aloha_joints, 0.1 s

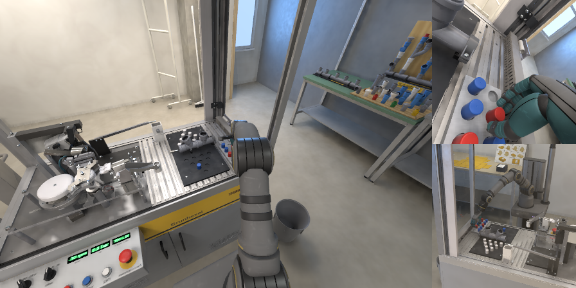R joints 22 40 -6 79 6 24 -1, 592 -248 27, 0 0 -100, 88 -47 0, 25, tips 12 20 105, 18 58 105, 3 58 106. Torso joints 496. Base. Camera 17 122 619, 69 -33 -65, -43 -90 0
[0.375, 0.700, -0.111, 1.385, 0.100, 0.415, -0.026, 0.31, 0.012, 0.020, 0.105, 0.018, 0.058, 0.105, 0.003, 0.058, 0.106, 0.496, 0.000, 0.000, 0.000]

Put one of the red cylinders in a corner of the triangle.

[0.376, 0.709, -0.109, 1.390, 0.100, 0.402, -0.026, 0.21, 0.012, 0.024, 0.105, 0.018, 0.055, 0.105, 0.003, 0.055, 0.106, 0.496, 0.000, 0.000, 0.000]
